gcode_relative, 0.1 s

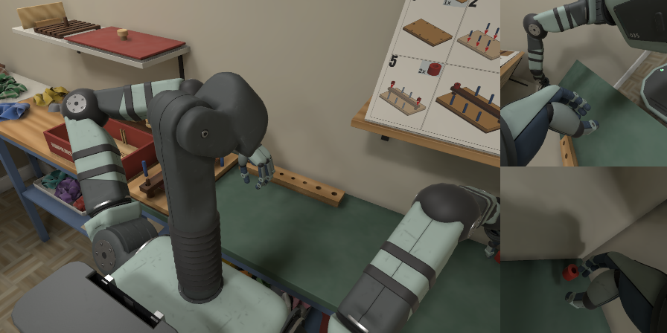R 638 -450 43, 12 -2 -99, 59 -80 9, 40, tips 13 13 104, 20 66 106, 6 66 106, -8 33 55. L 368 108 195, -1 0 -100, 0 100 0, 20, tips 13 -22 105, 17 -56 105, 4 -55 105, -10 -56 102. Base. Camera -173 -231 694, 68 44 -58, 55 -83 2

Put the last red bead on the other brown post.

T1 G91 G1 X5.0 Y-3.8 Z-0.8 A0.5 B0.0 C-0.6 S40.2
T2 G91 G1 X0.0 Y0.0 Z0.0 A0.0 B0.0 C0.0 S20.3
